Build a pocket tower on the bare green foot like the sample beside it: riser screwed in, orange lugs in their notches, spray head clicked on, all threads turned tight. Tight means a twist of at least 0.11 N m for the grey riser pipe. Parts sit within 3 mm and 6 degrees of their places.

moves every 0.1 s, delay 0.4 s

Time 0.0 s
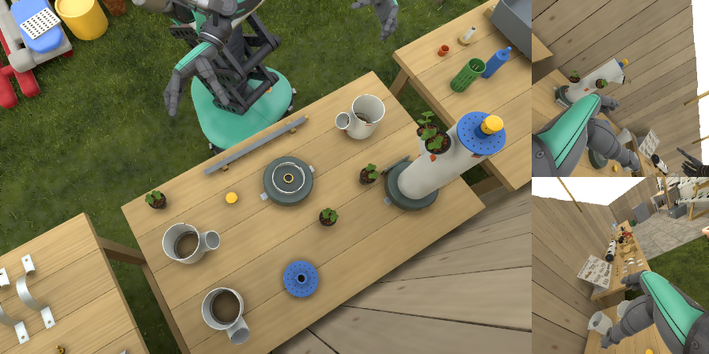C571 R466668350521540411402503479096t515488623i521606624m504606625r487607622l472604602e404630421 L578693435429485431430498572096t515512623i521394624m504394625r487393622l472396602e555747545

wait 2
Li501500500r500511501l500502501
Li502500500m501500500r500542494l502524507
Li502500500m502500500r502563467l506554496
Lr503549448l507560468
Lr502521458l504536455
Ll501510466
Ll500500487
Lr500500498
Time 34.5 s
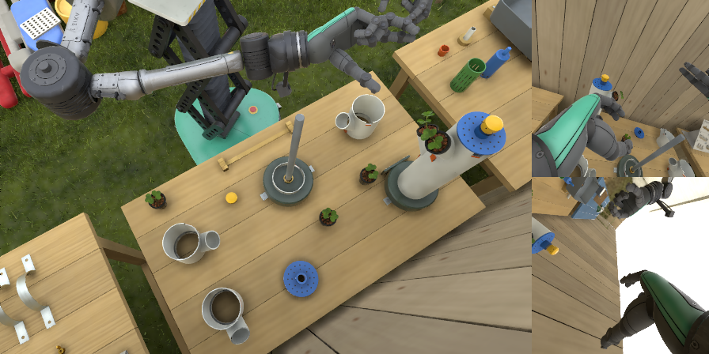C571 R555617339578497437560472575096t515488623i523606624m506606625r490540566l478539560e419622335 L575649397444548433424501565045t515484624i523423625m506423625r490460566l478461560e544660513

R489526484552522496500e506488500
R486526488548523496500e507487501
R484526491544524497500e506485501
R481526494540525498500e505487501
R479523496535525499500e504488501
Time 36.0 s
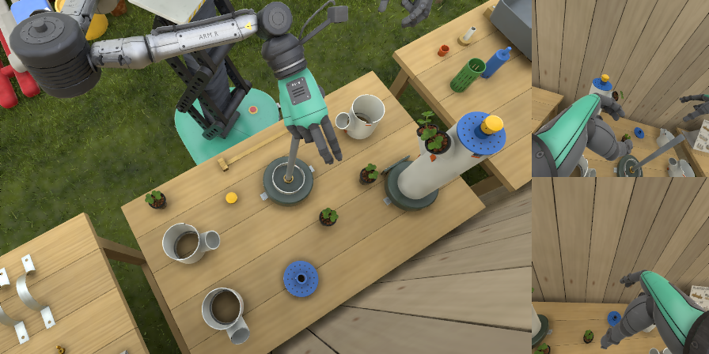C571 R531650325540591488510483402096t515488623i523606624m506606625r490540566l478539560e426606336 L575649397444548433424501565045t515484624i523423625m506423625r490460566l478461560e544660513

hold
hold
R500499500500500500500
hold
hold
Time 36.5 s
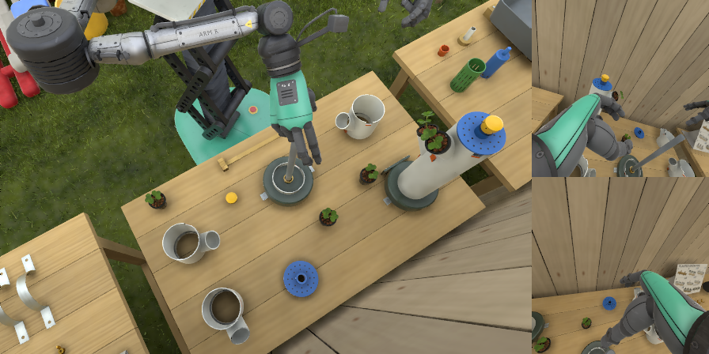C571 R526653326536593492495493400096t515488623i523606624m506606625r490540566l478539560e426605336 L575649397444548433424501565045t515484624i523423625m506423625r490460566l478461560e544660513

R499501506501498504500t500502500i500495501m500498500
R498503512501497509500t500507501i500490501m500493500
R497505519501495514500t500512501i500486501m500488500
R496507525502494517500t500514501i501488500m500488500
R495509528502493518500t500511500i501489500m500488500
R495509527502493517500t500509500i500489500m500488500e521489505
R496508520502495513500t500510500i500495500m500488500e517490505
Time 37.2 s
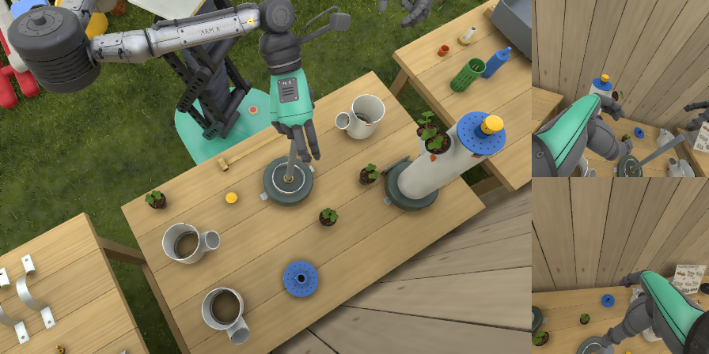C571 R525653329531595494498494400096t515490623i523599625m506603625r490540566l478539560e427604336 L575649397444548433424501565045t515484624i523423625m506423625r490460566l478461560e544660513

R498504513502497509500t500505500i500496500m500495500
R499502506t500504500m500496500
R499501503501499502500t500502500
Rt501515498i499492499m500491498r500501498l501500498
Rt500502500i500498500m500499500r500501500l501500500
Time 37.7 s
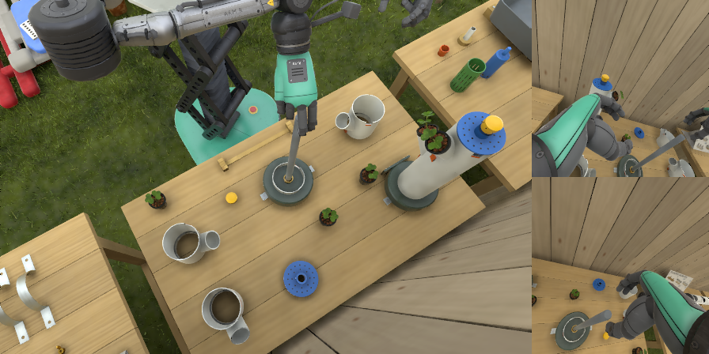C571 R522658342502600499510499400056t515511624i524581626m506582625r490540566l478539560e438598339 L576649397444548433424501565045t515484624i523423625m506423625r490460566l478461560e544660513

Ri500502500
Rm500504501r500500501
Ri500502500
hold
R500502500t500504500i500497500m500497500
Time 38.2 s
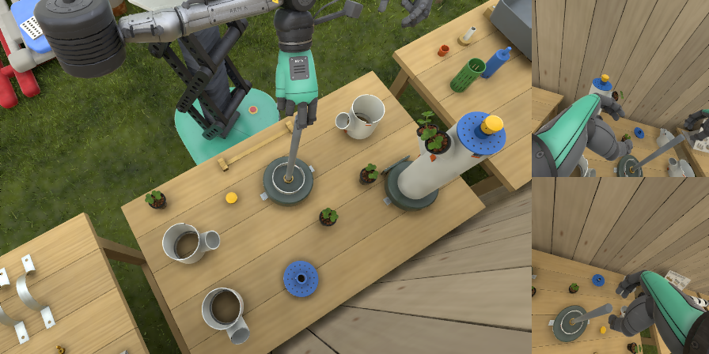C571 R521658343499600500511500401043t515519624i524576625m506577625r490541566l479539559e439598339 L575649397444548433424501565045t515484624i523423625m506423625r490460566l478461560e544660513

R500516501t500506500i500492500m500491500
R500531502i500493500m500495500
R500540502t500504500i500495500m500495500
R501538501500497500500t500504500i500496500m500496500
R500524501500478500500t500504500e486509496
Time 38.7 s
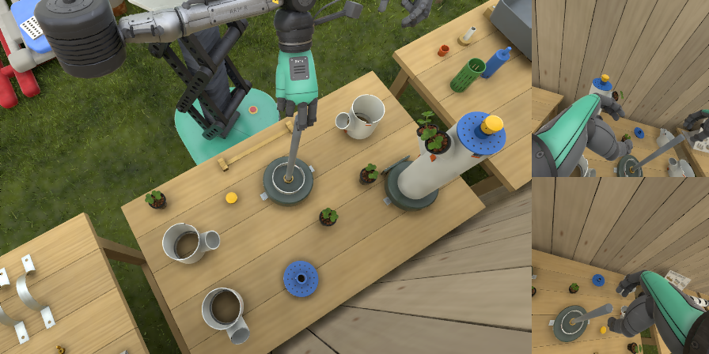C571 R521661343499600500511500401043t515518624i524576625m506575625r490540566l479539560e439599338 L575649397444548433424501565045t515484624i523423625m506423625r490460566l478461560e544660513

R500509501500458500500t500505499i500497499m500498499e460514492
R499499500500447499500t501515496i499492498m500493497r500500497l500500498e446523492
R498498499500445499500t500501500i500500501m501500500r500499500l500499500
R498498499500446499500t500496501i500503501m500502501r500500501
R500499499500448499500t499493502l500500501
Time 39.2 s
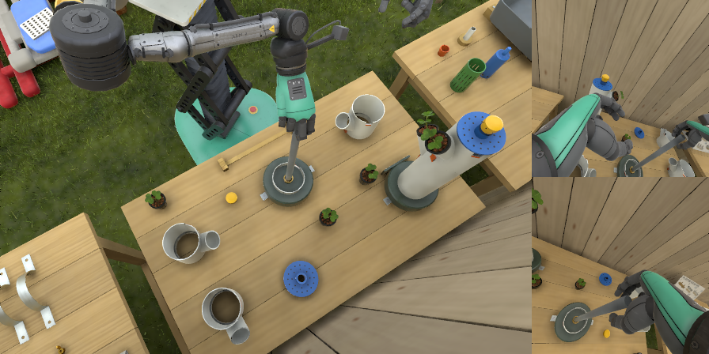C571 R522675344498600500530501405031t515524624i524569625m506569625r490540566l479539560e439604337 L576649397444548433424501565045t515484624i523423625m506423625r490460566l478461560e544660513

R501499499500451499500i500501500
R501498499500453499500
R501498499501455499500
R500498499501455499500
R500498500501455499500
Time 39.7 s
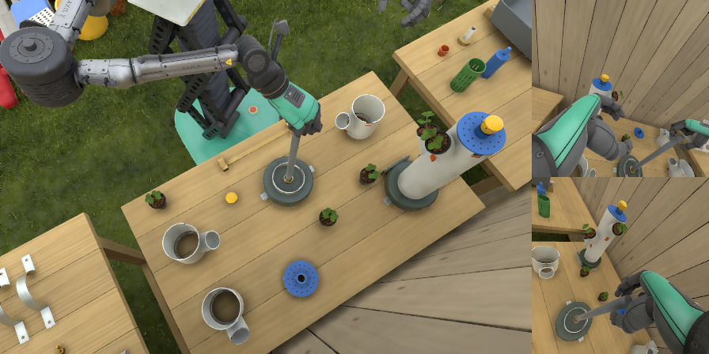C571 R521675344498600500594502467029t515525624i523569625m506569625r490540566l479539560e417614336 L575649397444548433424501565045t515484624i523423625m506423625r490460566l478461560e544660513

R500498500500452499500e526496497
R501499500500448500500
R501499500500445500500
R501500501501444500500
R501500501501444500500e553497506
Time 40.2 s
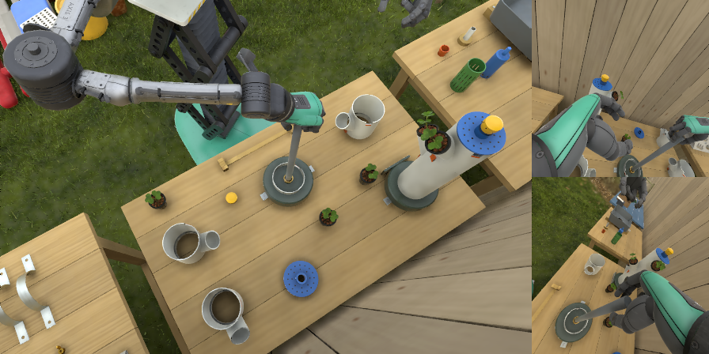C571 R521675344499600500590501544029t515524625i523569626m506569625r490540566l479539560e417615336 L575649397444548433424501565045t515484624i523423625m506423625r490460566l478461560e544660513

R500500501500444500500
R500499501500444500500
R500500501500444500500e549501515
R500500500499444500500
R499499500499445500500e535496516
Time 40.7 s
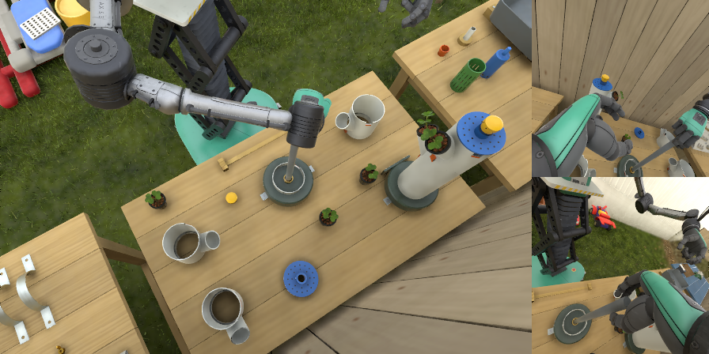C571 R521675344499600500515500599029t515524625i523569626m506569625r490540566l479539560e439614335 L575649397444548433424501565045t515484624i523423625m506423625r490460566l478461560e544660513

R499501500499453501500
R499500500499464501500
R500499499498479500500
R500500499499491500500
hold
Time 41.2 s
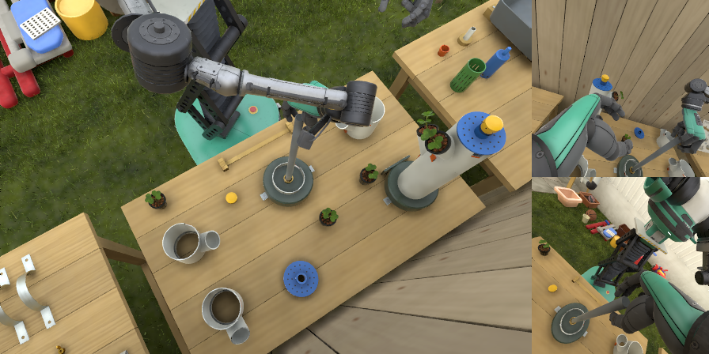C571 R521675344500600501427499568029t515524625i523569626m506569625r490540566l479539560e461614342 L575649397444548433424501565045t515484624i523423625m506423625r490460566l478461560e544659514

R499500500
hold
hold
R500499498500501500500t500503500i500498500m500499500
R500499496500502500500t500506500i500494500m500496500e501497501
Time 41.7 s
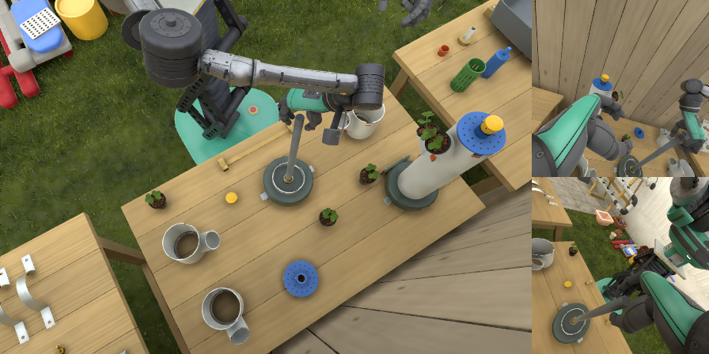C571 R521675344499600501412499547029t515524625i523569626m506569625r490540566l479539560e466614345 L575649397444548433424501565045t515484624i523423625m506423625r490460566l478461560e544660513

R500500496500503500500t500506500
R501500498499504500500t500505500i500494500m500496500
R500500500500506500500t500505500i500494500m500496500
R500499500500510500500t500505500i500494500m500496500
R499499500500518500500t500500499i500499499m500498500
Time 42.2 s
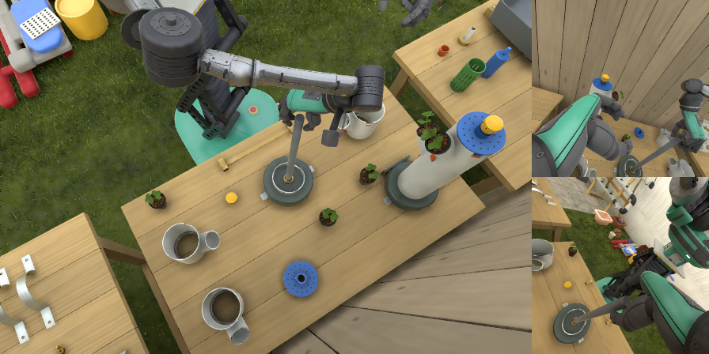C571 R521675343499600500413499549022t515528625i523565626m506566625r490540566l479539560e466613345 L575649397444548433424501565045t515484624i523423625m506423625r490460566l478461560e544660513

R499500500500528500500t501509497i499495498m500497498r500500499l500500499
R499500500500541500500t502517494i498492497m500493497r500500497l500500497e478500489
R499499500500551500500t503522492i498489496m500491496l501500497
R499499500500556500500r500500497
R499499501500558499500m499490496r500500497l501501498e450501483
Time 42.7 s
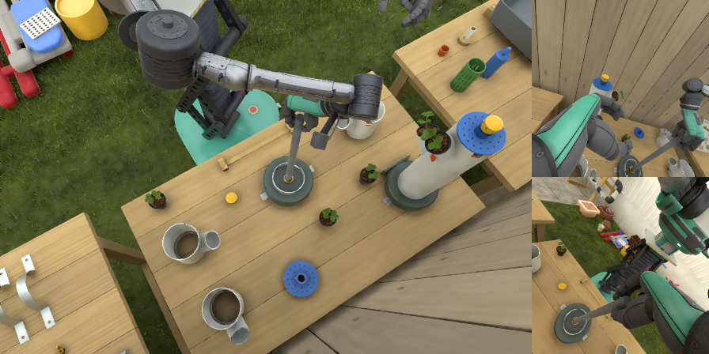C571 R521675343499600500425499566015t515531625i524560626m506563626r490540566l479539560e464614344 L575649397444548433424501565045t515484624i523423625m506423625r490460566l478461560e544660513

R499499501500558499500l500500498
R500498501500558499500r500500497l500500498
R500499500500557500500r500500497l500500498e445499496
R500498500500557500500
R501498501500554499500t503518494i498490497m500492497r500501497l500501498
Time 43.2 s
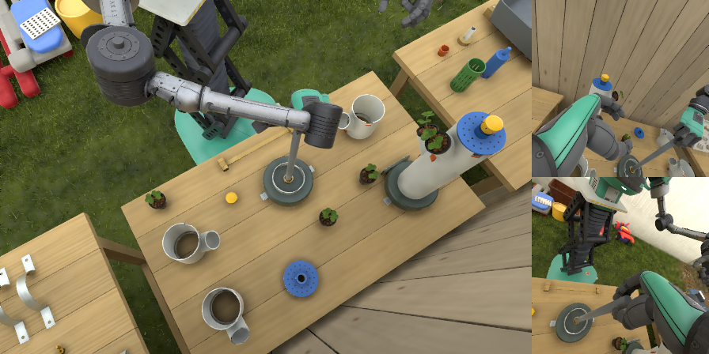C571 R521675343498600500507500600012t515534624i524559625m506562625r490540562l479540556e447615337 L575649397444548433424501565045t515484624i523423625m506423625r490460566l478461560e544660513

R501499500499550499500t503520493i498489496m500491496l500501498
R500499500500547500500
R500499500500546500500r499501499l500501499
R501499501500545500500
R501499500499545500500
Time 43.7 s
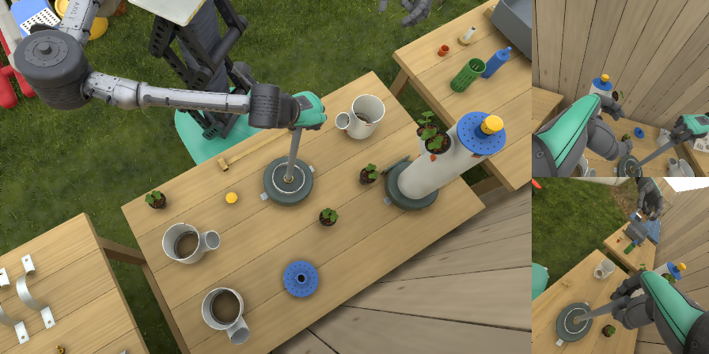C571 R521675344498600500586502550012t515534624i524559625m506562625r491541558l479540553e421615335 L575649397444548433424501565045t515484624i523423625m506423625r490460566l478461560e544660513

R501499500499546500500r500502499
R501499500500549500500
R501499500500554500500
R502499499499557500500
R502499499499558500500
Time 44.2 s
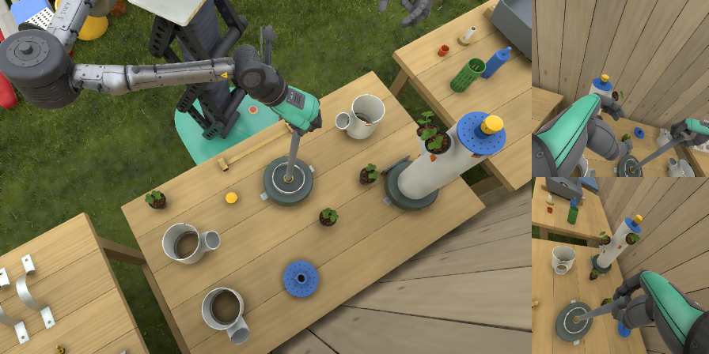C571 R521675344498600500596502473012t515534624i524559625m506562625r490542556l478541551e414616336 L575649397444548433424501565045t515484624i523423625m506423625r490460566l478461560e544660513

R501499500500558500500e557488506
R500499500500558500500
R500499499500558501500e554496513
R500499500500558501500e548496515
R500499500500558501500e544487519
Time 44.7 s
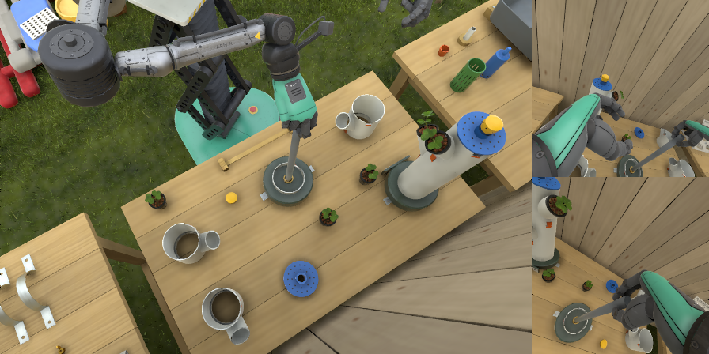C571 R522675344500600501524501403012t515534624i524559625m506562625r490543556l478541551e437610336 L575649397444548433424501565045t515484624i523423625m506423625r490460566l478461560e544660513

R500499500500558501500e538482521
R499498500500552500500e530486518
R499498500500541500500
R499498501500526500500e511497507
R499498501t504517494i498491497m500492497
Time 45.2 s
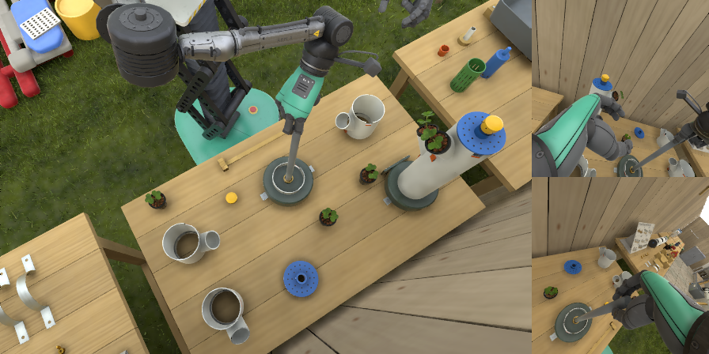C571 R522675343499600500438499422012t515534624i524559625m506562625r490543556l478541551e457608341 L576649397444548433424501565045t515484624i523423625m506423625r490460566l478461560e544660513

R499498501500503500500t503514495i498492497m500493497
hold
R500498501
Rt503515495
R500498501500499500500t501508498i499496499m500496499
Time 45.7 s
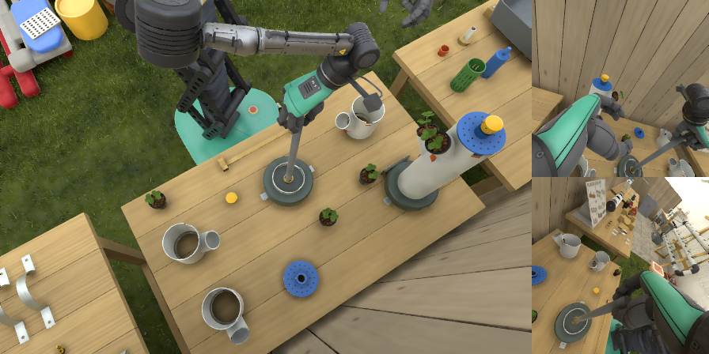C571 R522675343499600500407499463012t515534624i524559625m506562625r490543556l478541551e466604347 L575649397444548433424501565045t515484624i523423625m506423625r490460566l478461560e544660513

R499498500500497500500t500499500i500499500m500499500
R499498500500492500500i500501500m500501500
R499499500500485500500t500499500i500501500m500502500
R500499501500474499500t500499500i500502500m500503500
R500500501500459499500t500498500i500503500m500503500
R499500501500449500500t500496500i500504500m500503500e475488491
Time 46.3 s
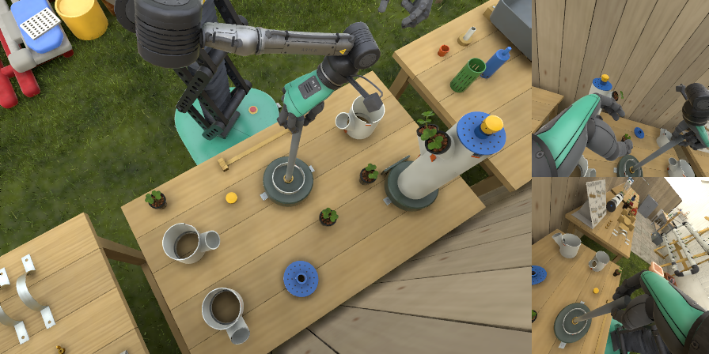C571 R522675343498600500408499462014t516533624i525560626m506563625r490543556l478541551e466604347 L575649397444548433424501565045t515484624i523423625m506423625r490460566l478461560e544660513

R499499501500446500500i500504500m500501500r500499502l500499501
R499499501500446500500i499503500r500496504l500499504
R499500501500445500500r500499505l500499503
R499500500500445500500t499499500r500499503l501499505e450516483
R499500500500446500500r500500502l501499504
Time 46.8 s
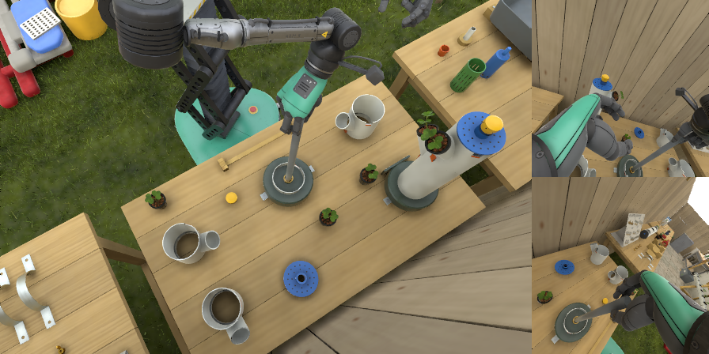C571 R522675343499600500450499414023t516529624i525565626m506567625r490543556l478541551e456599343 L576649397444548433424501565045t515484624i523423625m506423625r490460566l478461560e544660513

R498500499500446500500r500500502l501499504
R498499499501445499500r500500502l500500502
R498500499501446499500r500500502e449528498
R499500499500449499500r500500502l500500501
R499500498500451500500r500500502
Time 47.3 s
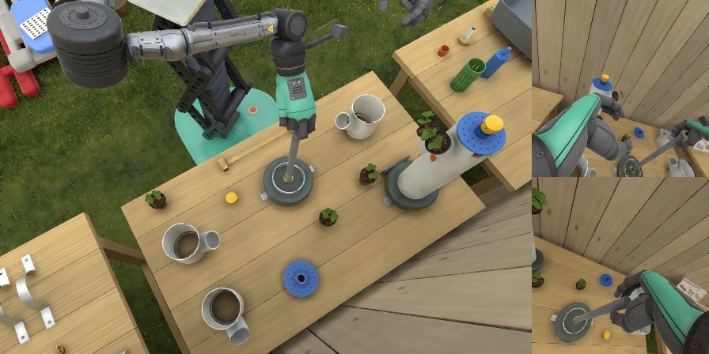C571 R522675344498600500534501406025t515527624i524567626m506567625r490541561l479539557e436604337 L575649397444548433424501565045t515484624i523423625m506423625r490460566l478461560e544660513

R500499498501453500500r500500502
R500500498501456499500
R500500498501457499500
R500500498501457500500
R500499499501454500500
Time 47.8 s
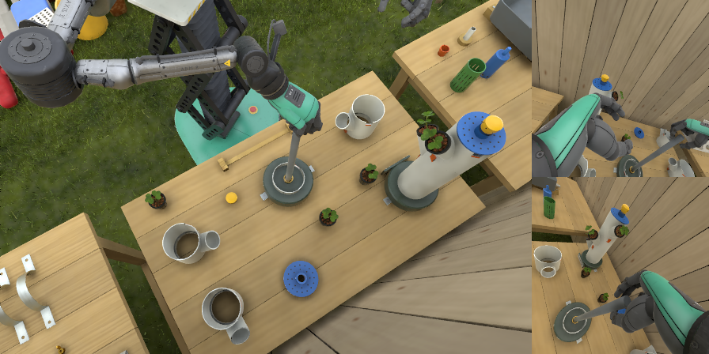C571 R521675344498600499596502471025t515527624i524567626m506567625r490541565l478539560e415614336 L575649397444548433424501565045t515484624i523423625m506423625r490460566l478461560e544660513

R500500499501450500500
R501500499501447500500
R501500500500445500500
R501500500500444500500
R501500500500444500500e554498508
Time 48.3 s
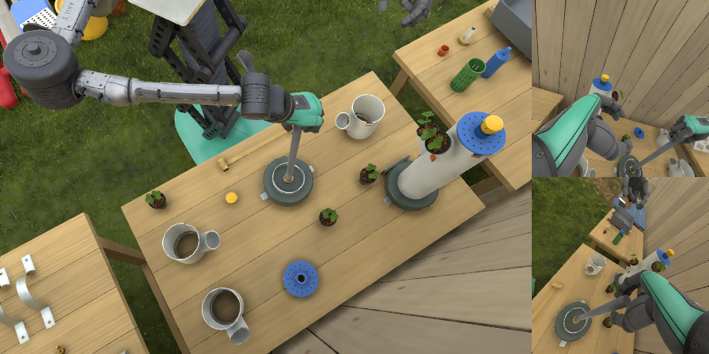C571 R521675343498600499588502547025t515527624i524567626m506567625r490541566l479539560e418615335 L575649397444548433424501565045t515484624i523423625m506423625r490460566l478461560e544660513

R501500500500445500500
R500500500499445500500e551497514
R500499500499445501500
R500500500499445501500e542493518
R500501500499449501500
